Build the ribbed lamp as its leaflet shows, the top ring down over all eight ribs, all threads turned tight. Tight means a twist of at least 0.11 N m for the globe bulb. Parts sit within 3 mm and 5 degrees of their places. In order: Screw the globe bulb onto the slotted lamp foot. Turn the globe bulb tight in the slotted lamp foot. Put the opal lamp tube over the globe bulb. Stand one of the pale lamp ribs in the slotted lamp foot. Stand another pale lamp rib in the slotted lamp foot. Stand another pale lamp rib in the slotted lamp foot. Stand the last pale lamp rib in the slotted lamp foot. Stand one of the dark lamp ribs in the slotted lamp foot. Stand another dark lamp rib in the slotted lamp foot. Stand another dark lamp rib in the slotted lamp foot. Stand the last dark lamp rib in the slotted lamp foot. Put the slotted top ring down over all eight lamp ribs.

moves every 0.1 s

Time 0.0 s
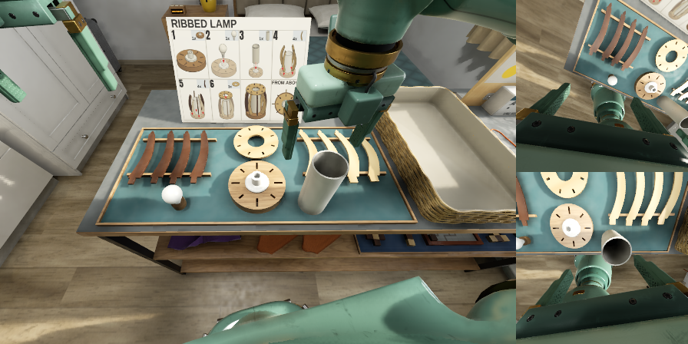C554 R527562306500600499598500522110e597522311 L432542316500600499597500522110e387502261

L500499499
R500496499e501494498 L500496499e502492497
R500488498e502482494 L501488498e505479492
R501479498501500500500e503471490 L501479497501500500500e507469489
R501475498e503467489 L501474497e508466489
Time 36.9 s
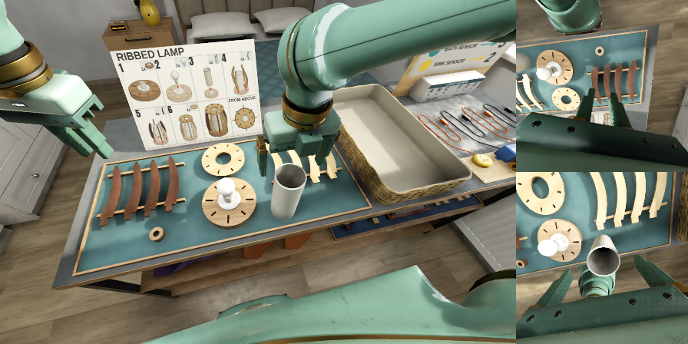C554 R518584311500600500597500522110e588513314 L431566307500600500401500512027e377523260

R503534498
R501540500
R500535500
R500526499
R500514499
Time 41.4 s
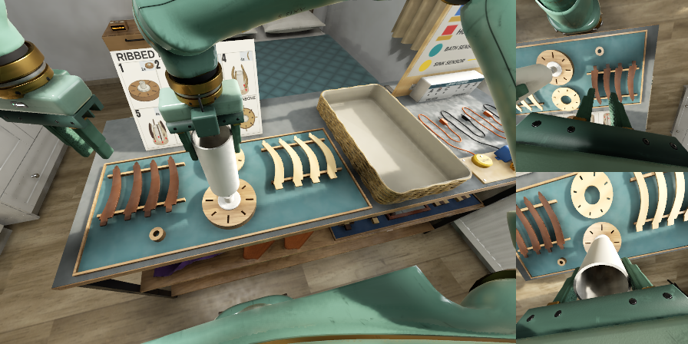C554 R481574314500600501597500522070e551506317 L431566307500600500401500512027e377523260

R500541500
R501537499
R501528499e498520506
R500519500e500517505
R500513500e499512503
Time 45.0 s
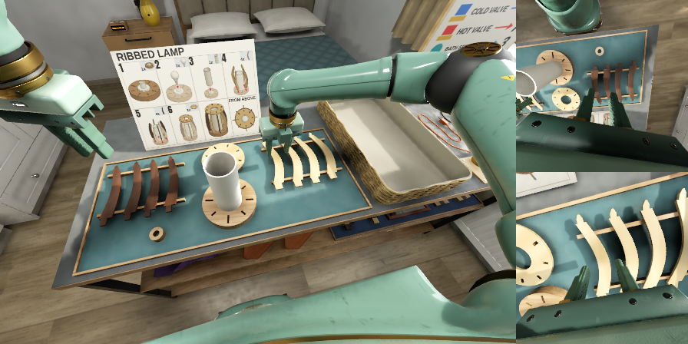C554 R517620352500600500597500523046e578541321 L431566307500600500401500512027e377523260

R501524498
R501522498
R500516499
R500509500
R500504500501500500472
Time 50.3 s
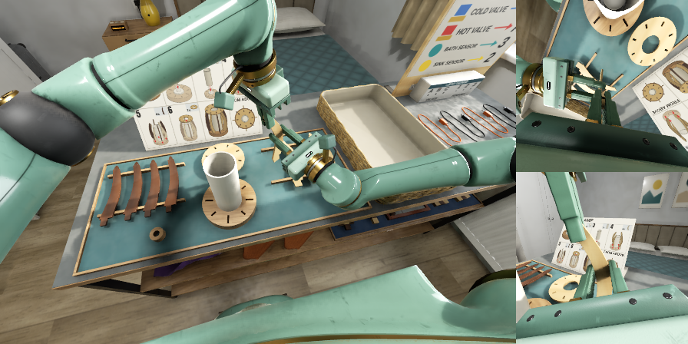C554 R512590346439500579576474559025e611559300 L506578339519597513439501579005e435542296

R500500499500500500521
hold
hold
R500499500
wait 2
R501500498
R506500493499500500500
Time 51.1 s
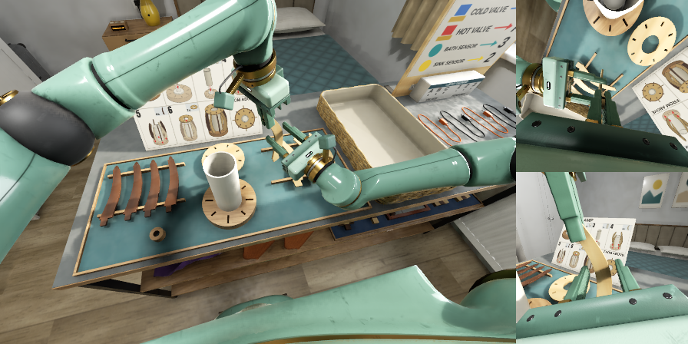C554 R512590346439500579576474559046e611559300 L506578339519597514439501579005e435542296

R513500489497501499500
R526504497488504496500
R538508510477508492500 L501500498
R542510518470511490500e522464485 L504499491500506503500
R539512519467512489500 L507499480499515506500
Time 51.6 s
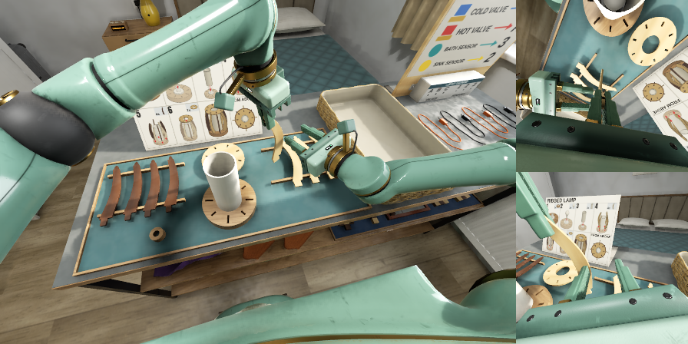C554 R527593347448528581580483557046e621549292 L507578338518598513441500581005e436542296

R529516517466513489500 L509498464497526510500
R518519513466513489500 L506498453496534513500
R506524509465512488500e475476531 L496499451495535513500
R498526505465512488500e464476538 L485500458495529511500
R494526504466512488500 L477503474496517507500
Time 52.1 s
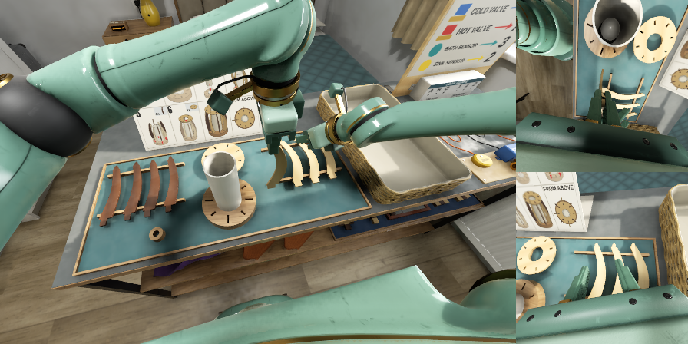C554 R535604353474579556590499544046e614536301 L507578317503600502490498600005e437537296

R492525502465512487500 L475505488498508503500
R493524501466512488500 L477505496
R493521501469512489500 L481504499
R494515500476509492500 L489502499
R495509499483506495500 L495501499
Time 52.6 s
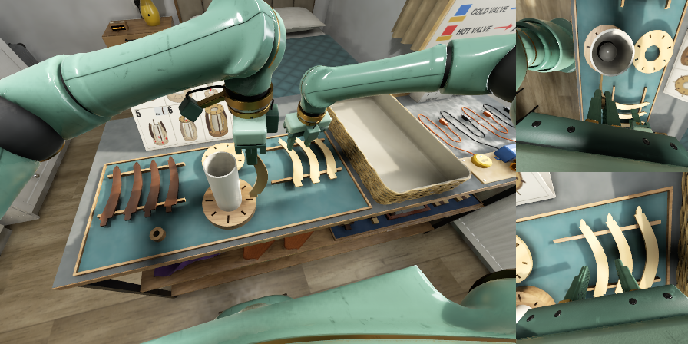C554 R532615355497599511596500527046e591532317 L497580314500600500497500600005e428539295

R498504498491503498500 L499500499500500501500
R500502498497501499500
L500499499
hold
hold
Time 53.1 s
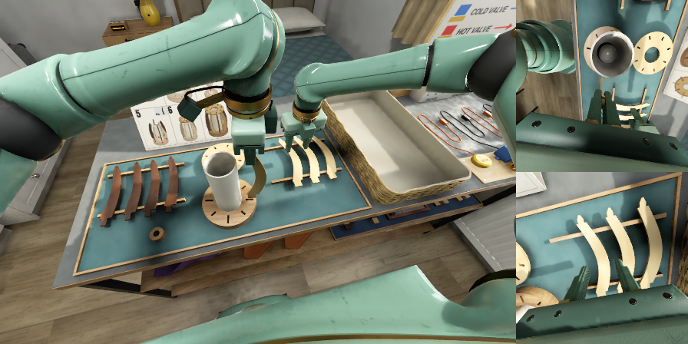C554 R531617354500600500597500523046e587533318 L496580314500600500497500600005e428539295

R500499500
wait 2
R500507498500501500500 L498501500
R501515498 L497502500
R502522498500501500500 L496503500
R501524498 L496504500
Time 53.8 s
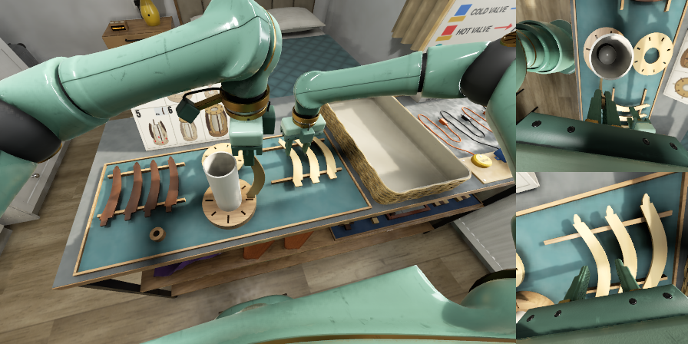C554 R532621354500600500598500522046e586536319 L496581314500600500497500600005e427539295

R500522498 L497505499
R500517499 L499507499
R500509499 L500508499
R500504500 L500507499
L500504500
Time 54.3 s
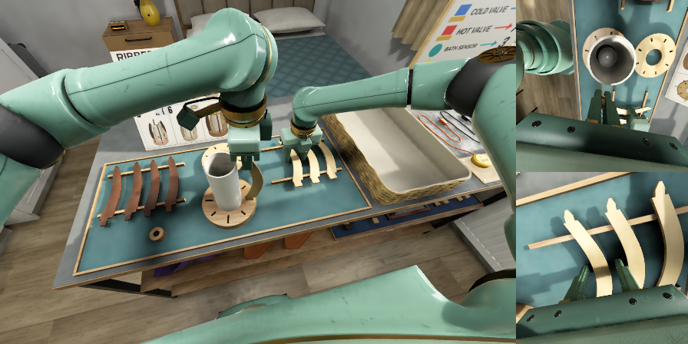C554 R532630353500600500598500522046e585541319 L495584314500600500497500600005e426542295

hold
hold
R501499499500500500472
hold
hold
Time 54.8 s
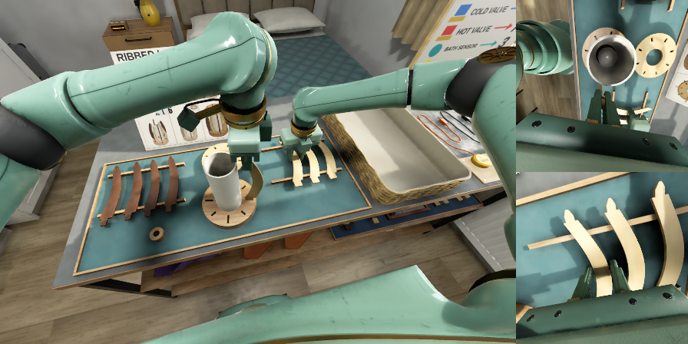C554 R532630353500600500598500522025e585541319 L495585314500600500497500600005e426543295

hold
hold
hold
R500499500500500500490
hold
hold
hold
R500500499
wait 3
L500503499
L500507499
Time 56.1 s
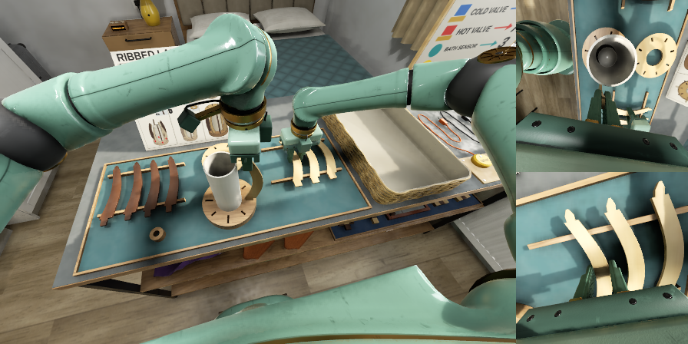C554 R532630353500600500598500522025e585541319 L495586314500600500497500600005e426543295

L500509499
L500508499500500500519
L500504500
R500498500
R500490500501500500500 L500499499
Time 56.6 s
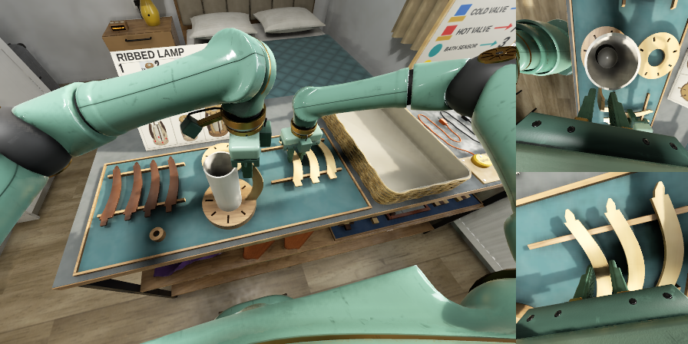C554 R532630354500600500598500522025e585541319 L495589314500600500497500600024e426546295

R499480499502500501500 L500497499
R496469499509497503500e514480495 L500492499
R493464498517494505500e521477491 L500486499
R490466497526490507500 L500478499
R486469497532488510500 L500472499
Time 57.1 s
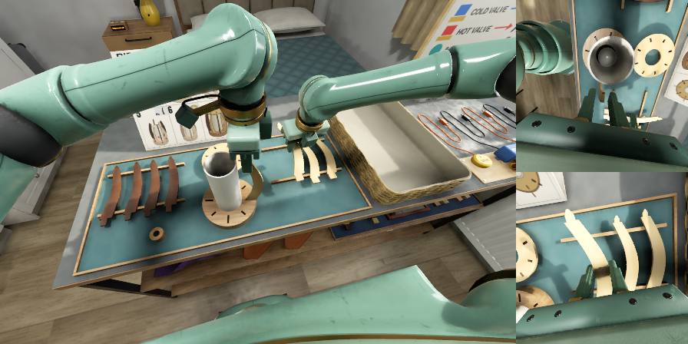C554 R529614353491596528595500532025e594532315 L494582314500600500497500600024e426541295

R484471496535487512500 L501474499
R483472495535487512500 L500481501500499500503
R483473494536486512500 L499488509500495498500
R483475494536486512500 L497491519501489496500
R483477493536487512500 L496490533503480492500
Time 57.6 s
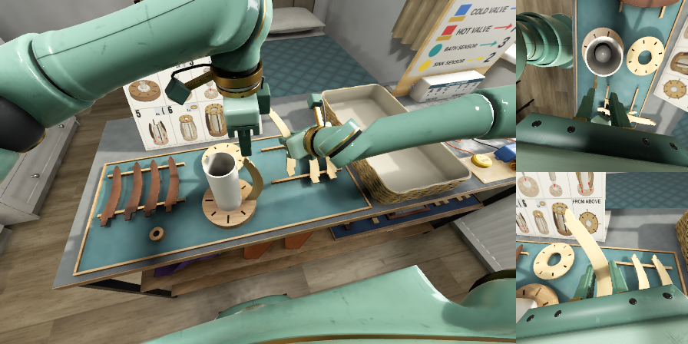C554 R521602351464563569586494550025e607541307 L494574318502600500490500599027e426535295

R484478492536487512500e511532487 L494488544504473489500
R485479490536487512500e507528489 L493486549505470488500
R486481489534487511500e503526491 L493486549505471488500
R490486490526490508500e500519495 L495488539504477490500
R493492492517494505500 L496493526503484493500
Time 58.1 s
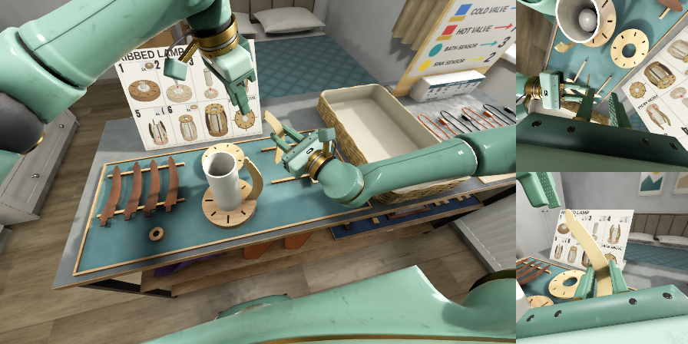C554 R513590346440506580577476559025e610554302 L491567342519597513443500582027e424535295

R496496496509497503500 L497496514502491497500
R498498499505499502500 L499498506502496499500
hold
L500500500
hold
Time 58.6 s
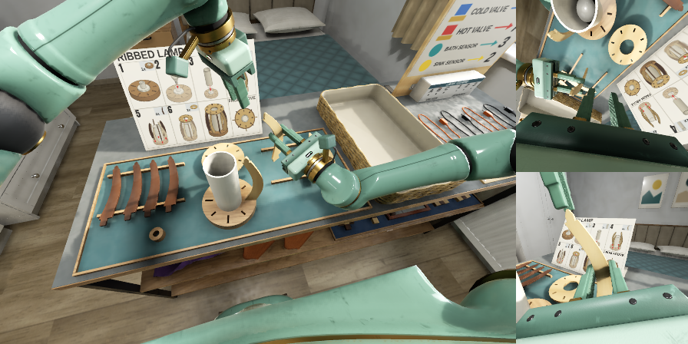C554 R512590346439499579576474559025e610556302 L491567345520597516439500579027e424536295

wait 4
L500499499
hold
hold
hold
L508499494
L517498487499500500500
R501499499 L527499481
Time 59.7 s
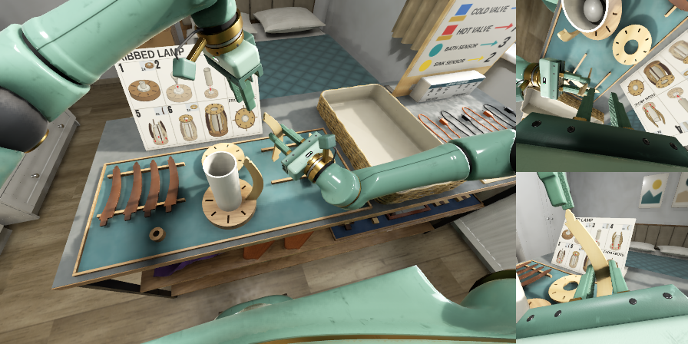C554 R512590346439500579577474559025e610556302 L495566341520597515439500579027e426535295

L532502479499500501500
L527513488
L518523499
L510525505
L507520505
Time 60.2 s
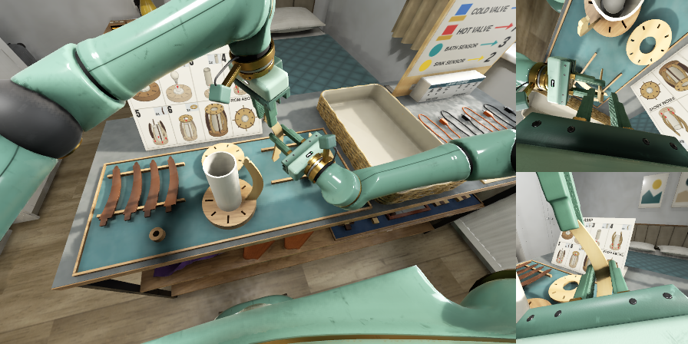C554 R512590346439500579577474559025e610556302 L506575338519597514439500579027e434538296

L504512502
L502506501500500500473
hold
hold
hold
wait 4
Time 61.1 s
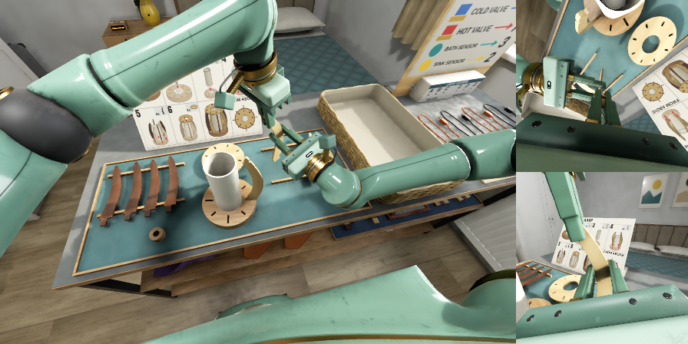C554 R512590346439500579576474559025e610556302 L507578339519597514439501579005e435541296

R500500499500500500520
hold
hold
R500499500
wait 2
R501499498
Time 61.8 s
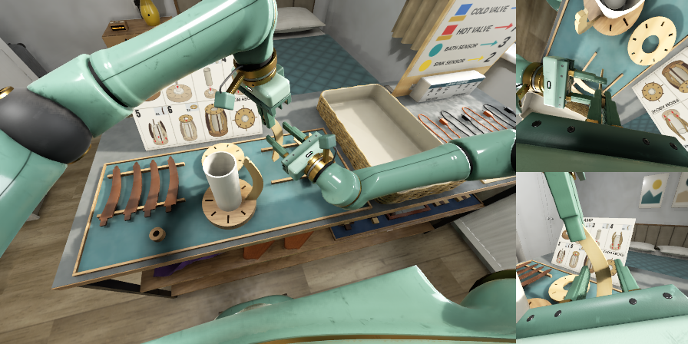C554 R512590346439500579576474559045e610556302 L507578339519597514439500579005e435541296

R506500493
R513501489497501499500
R526504497487504495500
R538507510477508492500e526471480 L499499499500499500500
R543510518470511490500e523465481 L493499502498493500500
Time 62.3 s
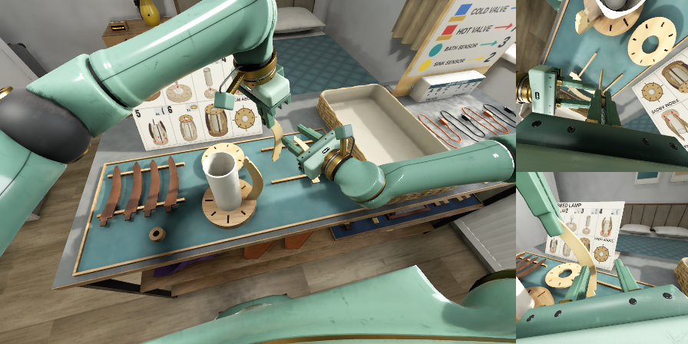C554 R525592346446522581579481558045e618550296 L506578339519597514438501578005e435541296

R542513520467512489500e516465486 L484499505495485501500
R534516518466513489500 L471499510492474502500
R526519515466513489500 L461498512489464504500
R518523511465512489500 L455497507488457505500
R514525509465512488500 L455497499490456506500
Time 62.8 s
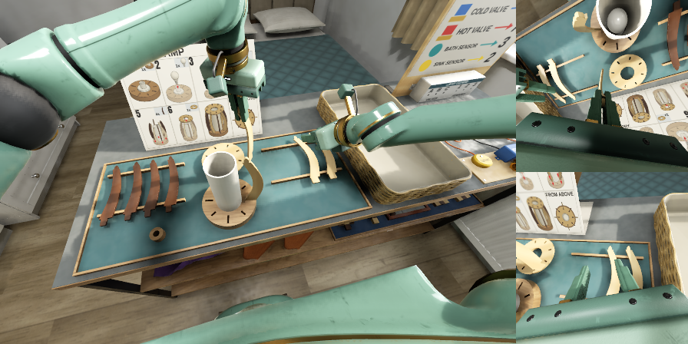C554 R539603354471575560589498546045e619535296 L489577343507600505405505530005e430534296

R511526507466513488500e467481532 L463499487492464506500
R510526506466513488500e463486532 L474501478494474505500
R509524505467512488500e460491531 L487503475497486503500
R508520503469511489500 L496504476
R505515501475509492500 L500505479
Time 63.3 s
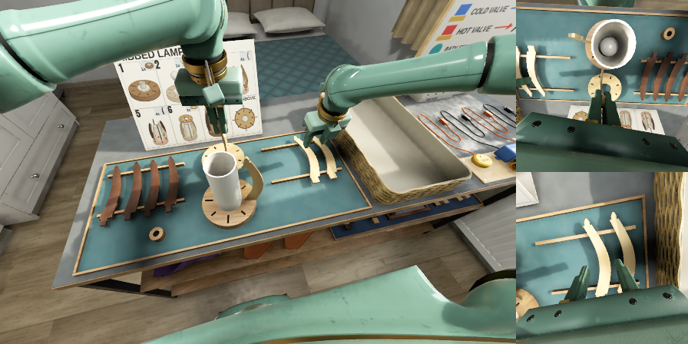C554 R545615357496599511596501526045e601529311 L479579333500600501400500497005e419528293

R503509501483506495500 L501503483
R502505500491503497500 L502502488
L501501494
hold
hold
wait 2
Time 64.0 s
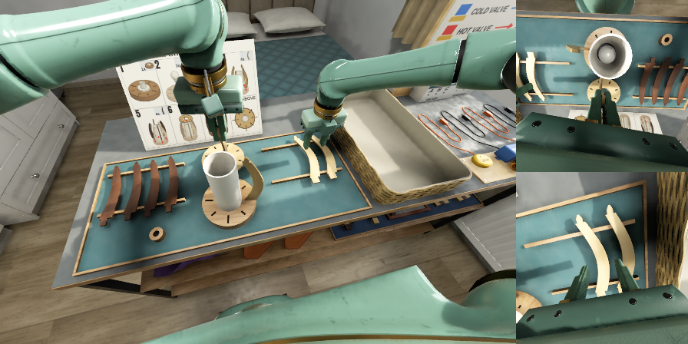C554 R545617357500600500597500523045e594530315 L479579329500600500400500498005e417528292

hold
R500507499 L501501498
R500515498500501500500 L501503496
R500522498 L500505496499500500500
R500524499 L500505497
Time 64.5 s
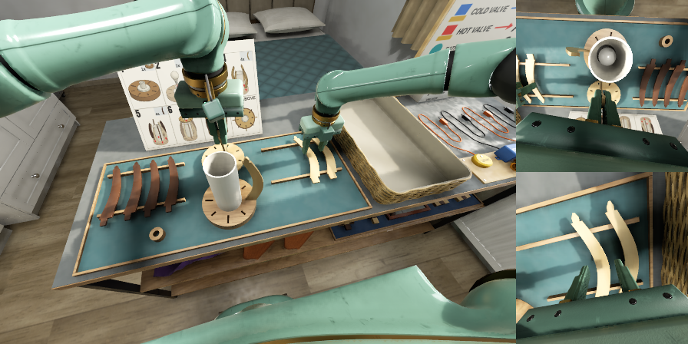C554 R545622356500600499598500522045e594533316 L480581328500600500400500498005e417529292

R500521499 L500505498
R500516499 L500506498
R500509499 L500508499
R500504499 L500508499
hold
